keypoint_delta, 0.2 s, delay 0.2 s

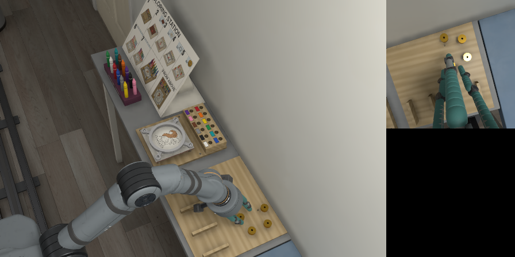R 210 1388 680, 42 89 17, 74 -22 -63, 43. Base. Camera 2295, 3 81 59, 100 -4 0

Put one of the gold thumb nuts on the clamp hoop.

R500502500501500501501500500
